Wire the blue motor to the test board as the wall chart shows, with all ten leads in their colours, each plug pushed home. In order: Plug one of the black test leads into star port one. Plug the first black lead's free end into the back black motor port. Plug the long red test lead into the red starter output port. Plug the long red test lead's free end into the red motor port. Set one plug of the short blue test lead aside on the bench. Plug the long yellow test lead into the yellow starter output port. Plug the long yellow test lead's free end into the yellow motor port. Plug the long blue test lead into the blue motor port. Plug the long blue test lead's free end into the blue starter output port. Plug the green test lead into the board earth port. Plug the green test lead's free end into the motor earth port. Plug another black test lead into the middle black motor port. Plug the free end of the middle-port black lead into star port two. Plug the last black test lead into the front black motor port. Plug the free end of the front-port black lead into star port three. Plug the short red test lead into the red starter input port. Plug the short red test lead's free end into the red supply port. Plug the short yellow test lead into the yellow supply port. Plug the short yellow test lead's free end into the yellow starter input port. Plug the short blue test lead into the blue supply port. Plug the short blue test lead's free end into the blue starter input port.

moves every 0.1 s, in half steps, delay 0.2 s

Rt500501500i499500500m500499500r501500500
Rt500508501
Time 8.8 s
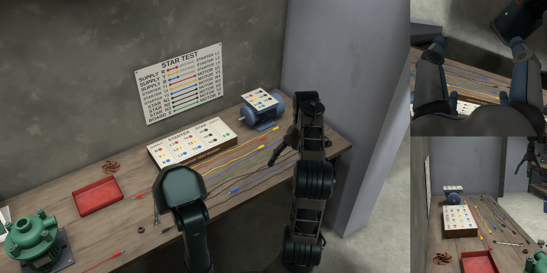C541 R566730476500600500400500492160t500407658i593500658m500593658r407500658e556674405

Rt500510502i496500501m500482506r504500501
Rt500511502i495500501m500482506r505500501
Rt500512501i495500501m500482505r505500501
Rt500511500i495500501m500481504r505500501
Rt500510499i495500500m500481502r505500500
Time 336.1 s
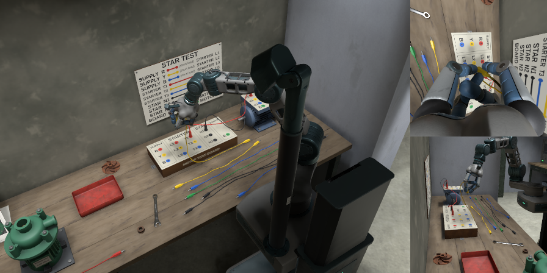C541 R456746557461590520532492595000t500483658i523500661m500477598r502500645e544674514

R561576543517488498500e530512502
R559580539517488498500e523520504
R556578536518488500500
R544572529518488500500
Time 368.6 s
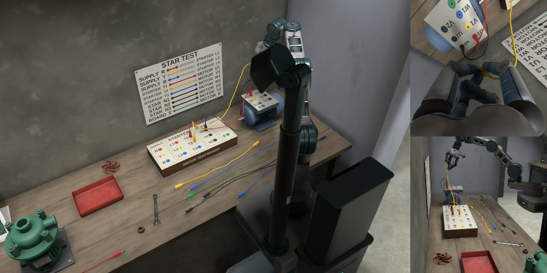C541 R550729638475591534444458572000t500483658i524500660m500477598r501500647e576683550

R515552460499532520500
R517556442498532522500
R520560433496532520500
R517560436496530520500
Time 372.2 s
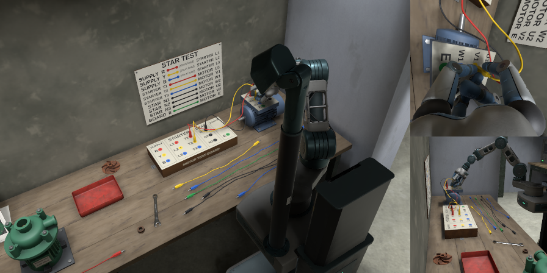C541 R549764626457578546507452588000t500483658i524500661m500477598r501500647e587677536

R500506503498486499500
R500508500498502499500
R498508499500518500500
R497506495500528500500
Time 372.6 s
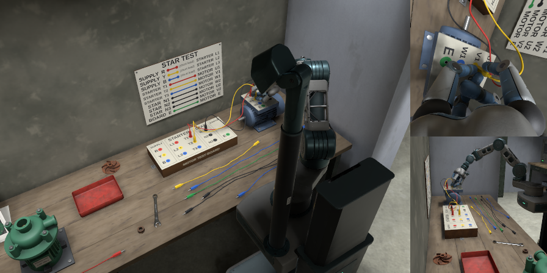C541 R549764627451578539495452588000t500483658i524500661m500477598r501500647e590681540

R497504495500532500500
R497504495500534500500
R497502495500532500500
R497502497500524497500t500501500
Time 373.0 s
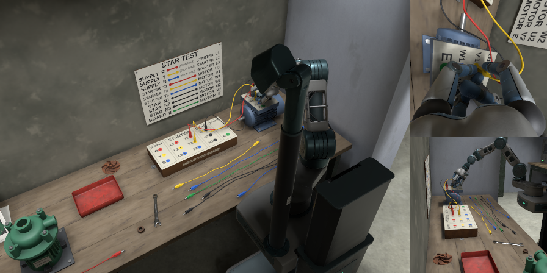C541 R549765626458578547510453587000t500483658i524500661m500477598r502500647e586677536

R497502500500512497500
R499504502500494500500t500502500
R500504503500480500500
R502504504500476500500
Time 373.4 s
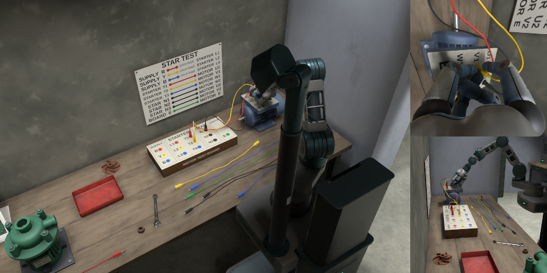C541 R549765626468578554525452584000t500484658i524500661m500477598r502500647e582674533

R502504504500480500500t500501499
R500504503500488500500
hold
Rt500499500
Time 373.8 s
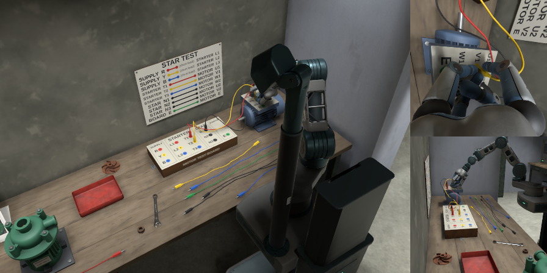C541 R549765626460578549513452587000t500485658i524500661m500477598r502500647e585676535

hold
Rt500494500i503500500r492500506
Rt500490500i505500500r488500505
Rt500488500i506500500r488500505
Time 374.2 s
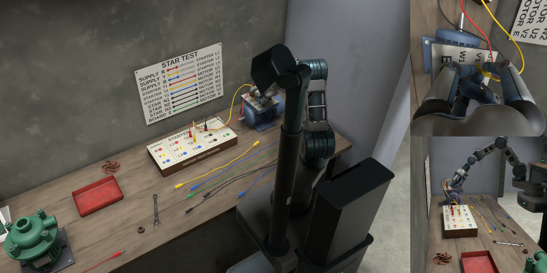C541 R549765626460578548512452587000t500484657i524500661m500477598r502500647e586676536

Rt500487502i503500500r489500504
Rt500489504i499500500r488500504
Rt500492506i497500500r488500503
Rt500500504r491500502
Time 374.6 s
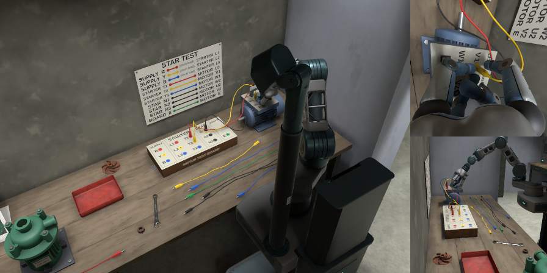C541 R549765626460578548512452587000t500478655i529500661m500477598r490500652e586676536

Rt500505503r496500501
R499508502t500505503
hold
Rt500497502
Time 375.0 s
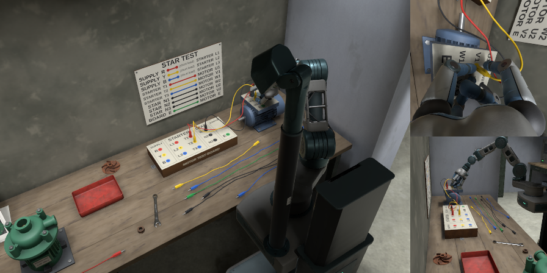C541 R549765626459578548512452587000t500481658i527500661m500477598r478500655e586676535

Rt500491500
Rt500490498
Rt500490498
R500502500498500499500t500490497
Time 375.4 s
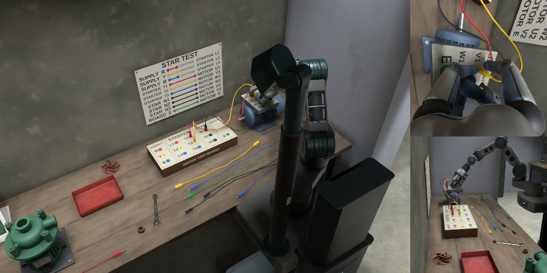C541 R549765626459578548512452587000t500485658i527500661m500477598r478500655e586676536

R496498499496502489500t500490500r499500501
R493490499494504476500t500493503
R488484498493504471500t500501505
R489482501494506469500
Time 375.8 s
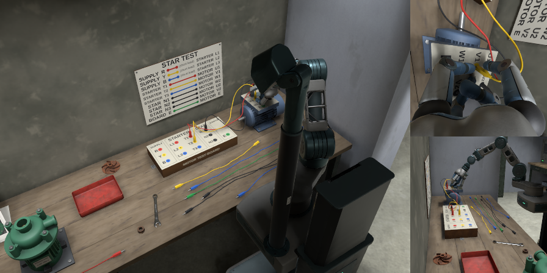C541 R549765626462579547511453588000t500476653i527500661m500477598r478500656e584676535

R492484501496506476500i500500499
R494492501497504487500i501500498
Ri503500498r501500501
Ri502500498
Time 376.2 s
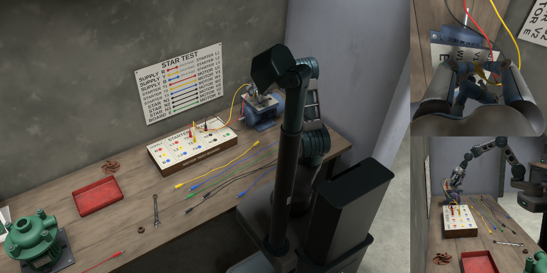C541 R548762626480587545505455589000t500476658i526500661m500477598r477500656e576673534

hold
hold
R500500500500500503500
R503502500502498504500
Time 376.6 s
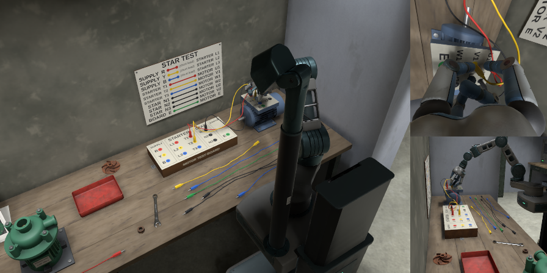C541 R548762626482588545505455589000t500477658i528500658m500477598r478500657e575673534

R500498500501500496500
R494490501497504482500
R487484500495506475500
R487484500495506472500
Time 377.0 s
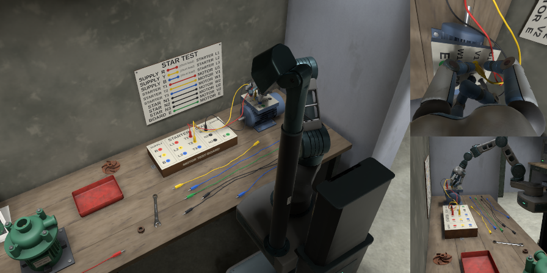C541 R548761626484588545505455589000t500477658i528500658m500477598r478500657e575673534

R493488499495504478500
hold
R499500502500502497500
R500500500
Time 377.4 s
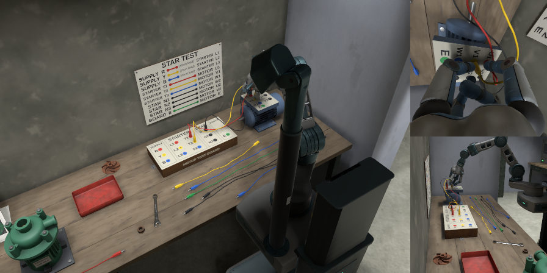C541 R546759626500591542500458591000t500477658i528500658m500477598r478500657e566673534

Ri496500499r504500500
Ri491500499r515500494
Ri484500493r516500492
Ri484500493r516500491
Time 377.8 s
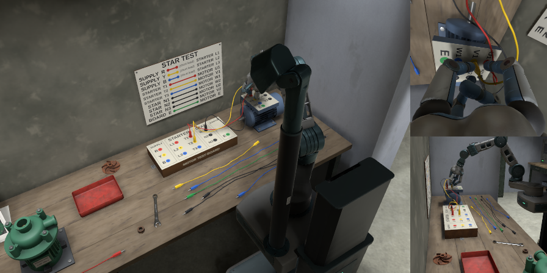C541 R546759626500591542501458591000t500477658i527500658m500477598r480500657e565673534

Ri485500492r514500491
Ri488500494r513500492
Ri488500494r513500492
Ri488500493
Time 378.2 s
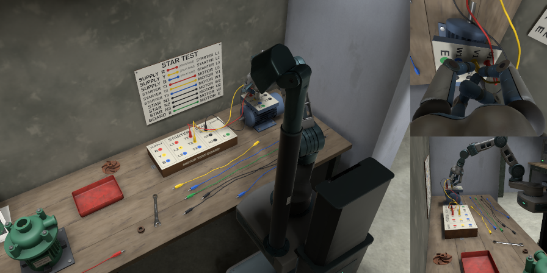C541 R546759626500591542501458591000t500477658i512500652m500477598r495500650e565673534

Rr513500491
hold
Rr513500491
hold
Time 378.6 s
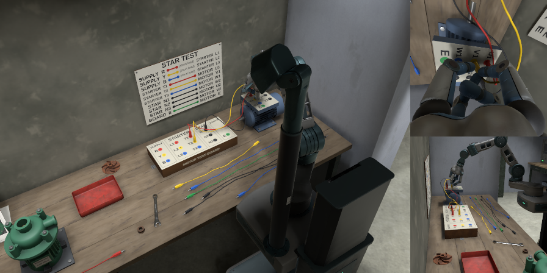C541 R546759626500591542501458591000t500477658i512500652m500477598r495500650e565673534

hold
hold
R500506500
R500512500
R501518498r513500490
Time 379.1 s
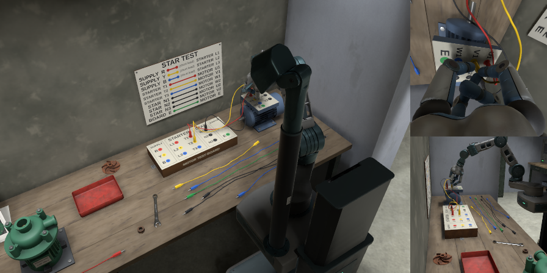C541 R546759626500591542501458591000t500477658i512500652m500477598r496500650e565673534

R500524500r514500489
R500530500i488500494r513500490
R500534500r514500490
R500538500
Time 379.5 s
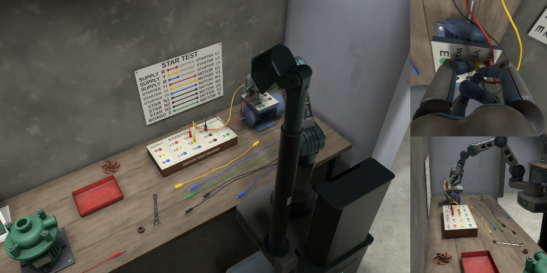C541 R546759626500590544501456590000t500477658i511500651m500477598r496500649e565673535

R498540499
R498536499
R498540499
hold
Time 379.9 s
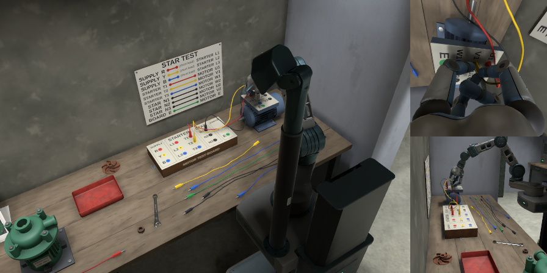C541 R547761626500590544501456590000t500477658i511500651m500477598r495500649e565674535

R498538499
R498532499
R498524499
R497518500
R497512500
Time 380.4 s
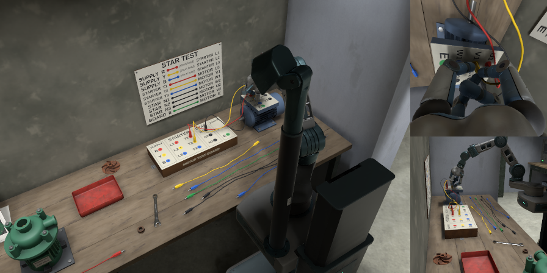C541 R547761626500590544501456590000t500477658i511500651m500477598r495500649e566674535

hold
hold
R498512499t500489499i506500499r493500503
Ri507500499r493500500
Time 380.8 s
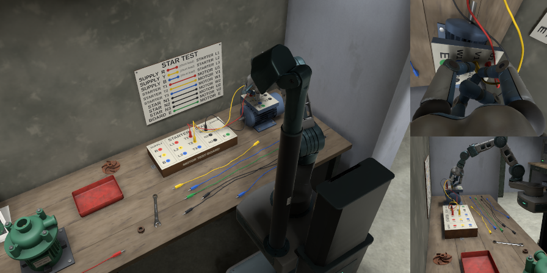C541 R547761626500590543501457590000t500477658i511500651m500477598r495500649e565674535

Rt500491499i507500499
Ri507500499r493500500
Ri509500501r491500501
Ri505500502r489500503
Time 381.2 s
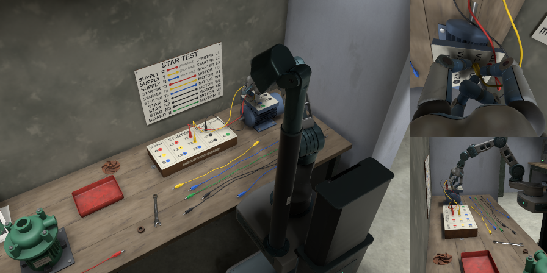C541 R546762626500591542501458591000t500466657i517500650m500477598r489500649e565674535

Ri498500502r494500504
Ri493500501r502500502
Ri493500501r505500501
Ri496500501r503500501
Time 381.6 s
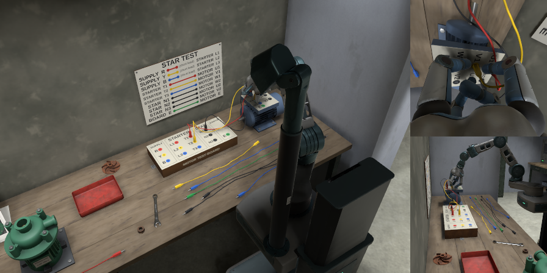C541 R546762626500591542501458591000t500465657i521500652m500477598r479500653e565674536

Ri499500502r500500502
Ri501500503r499500503
Ri502500503r498500503
R500492500498494496500i503500503
R500480497498486493500
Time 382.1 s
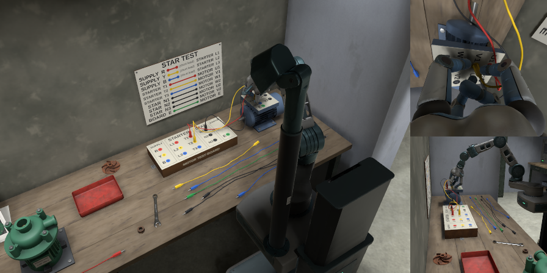C541 R546762626500591542501458591000t500465657i517500654m500477598r482500655e565674536

R499468494495476491500r499500501
R499460494493470486500
R499454494492466485500
R499448494493466486500
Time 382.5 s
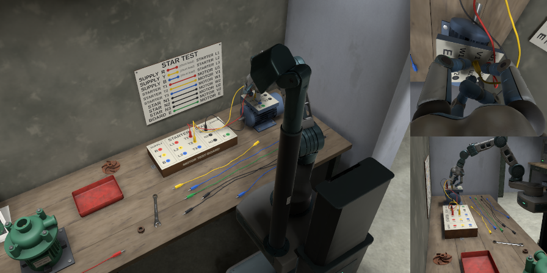C541 R546759625500591540490460591000t500465657i520500657m500477598r480500657e565673535

R502440491492466488500
R503440490492466488500
R509448492492466488500
R519460493492466488500
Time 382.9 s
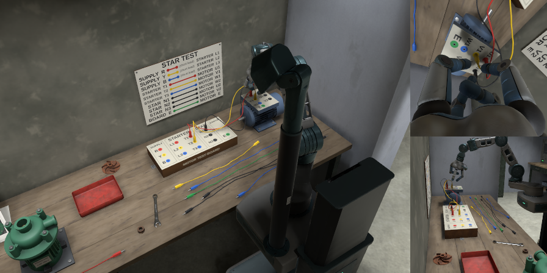C541 R546747624500594535463467587000t500465657i520500657m500477598r480500657e566671533

R536478491492466488500
R550494490492466488500
R563506490493466489500
R570514491492466491500
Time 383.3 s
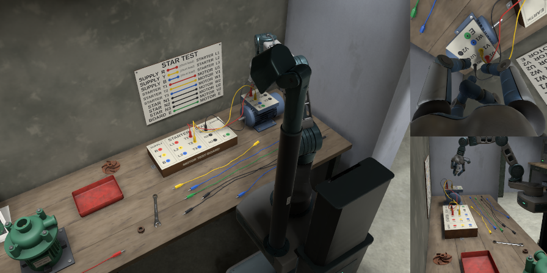C541 R551739622500595530440476576000t500465657i520500657m500477598r480500657e567671532

R571518489492466491500
R570518491492466491500
R571518489494466492500
R571518489494466492500
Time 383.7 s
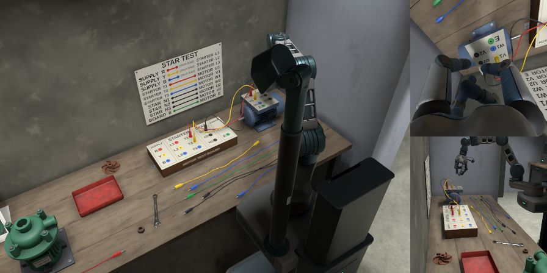C541 R565741619500597525421485559000t500465657i520500657m500477598r480500657e574671532

R571518489492464494500
R569520490492464494500
R567524491492464494500
R563530490492466494500e536516510
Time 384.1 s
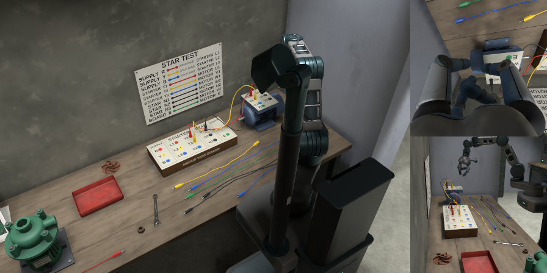C541 R580745617500598520407493537000t500465657i520500657m500477598r480500657e582672532

R552542491492466494500
R541554495494464495500
R525564498494464495500
R520570498493464496500
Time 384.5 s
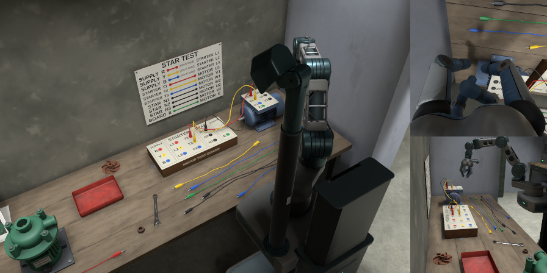C541 R593752615500599514401498511000t500465657i520500657m500477598r480500657e589675535

R517572498493464496500
R514572499493466496500
R511570499494466498500
R513570497494464498500
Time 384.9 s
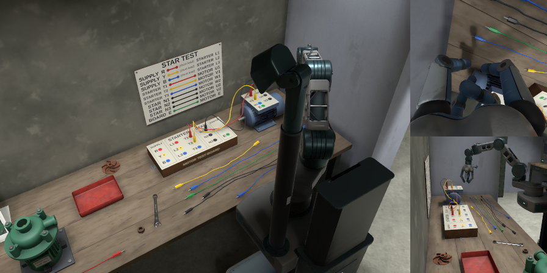C541 R598766614499600508401501484000t500465657i520500657m500477598r480500657e592680540

R514572499494464498500
R511570499494466498500
R508554499496474499500
R507534498497482500500
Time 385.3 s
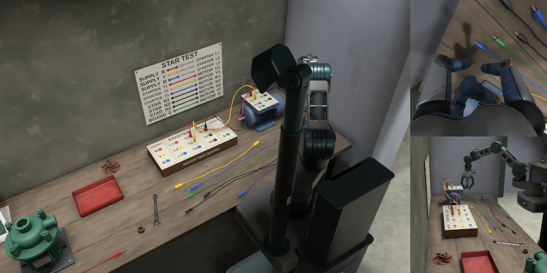C541 R601782613500600503409501459000t500465657i520500657m500477598r480500657e594688546

R503516500
R500506500
hold
hold
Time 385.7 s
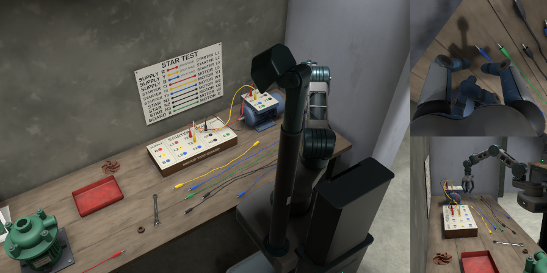C541 R603790613499600500416499446000t500465657i520500657m500477598r480500657e595692549

hold
R500500500500498500500
hold
hold
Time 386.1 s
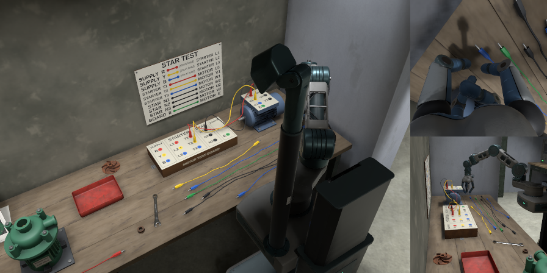C541 R602790613500600500416500446000t500465657i520500657m500477598r480500657e595692549

R509512489501500496500
R518526476504500493500
R523540470505498491500
R524548471505498491500
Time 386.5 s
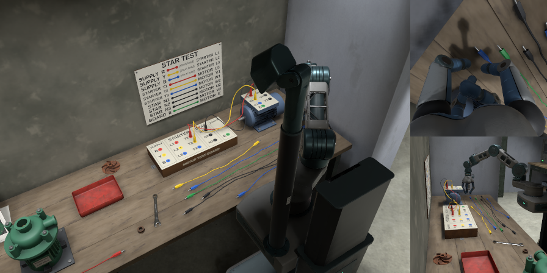C541 R604792612501600501416502445000t500465657i520500657m500477598r480500657e595692549

R515542482505498494500
R504530493
R500520500
R499516502
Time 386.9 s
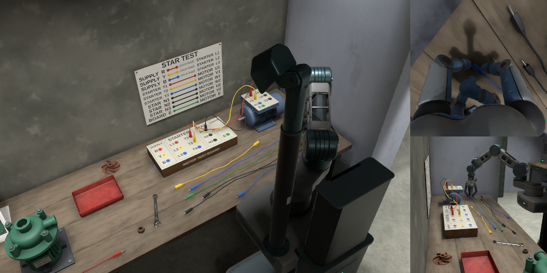C541 R608801607506600504417508444000t500465657i520500657m500477598r480500657e596692547

R500510500
R498508499
R498508499
Rt500500501
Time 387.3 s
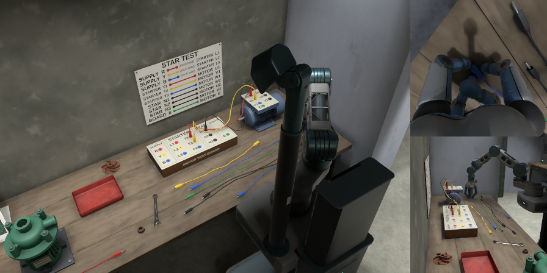C541 R608804607506600505417508444000t500465657i520500657m500477598r480500657e596694549

hold
Rt500500502
Rt500499502
hold
Rt500493501i496500500r507500500
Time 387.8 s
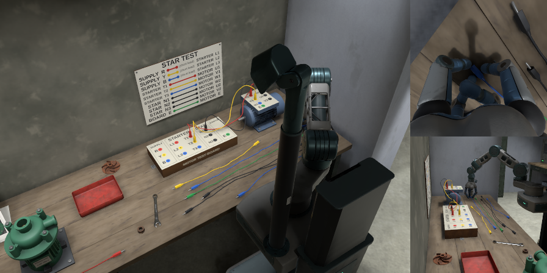C541 R608804607507600505417509444000t500466658i520500657m500477598r480500657e596694548

Rt500490500r514500494
Rt500487499r515500493
Ri498500501r516500491
Rt500502499i496500501r515500491
R501506498t500507500i493500500r515500490
